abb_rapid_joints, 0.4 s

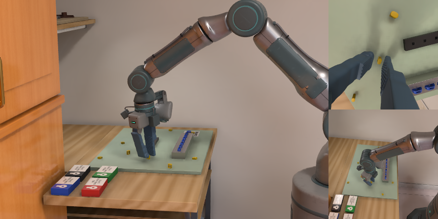R joints -10 38 88 -9 57 -153, 626 76 33, -2 -14 -99, -20 -97 14, 21. Torso joints 47. Base. Camera -192 1583 536, 44 -87 -21, -89 -45 -1
MoveAbsJ [-10.4,38.1,87.7,-9.2,57.2,-153.0], vmax, fine, tool0;
g_MoveTo 20.8;
Set_torso [47.4];
Set_base [0.0,0.0,0.0];

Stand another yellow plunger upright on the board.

MoveAbsJ [-10.5,37.6,87.0,-9.0,58.6,-153.2], vmax, fine, tool0;
g_MoveTo 26.6;
Set_base [0.0,0.1,0.0];
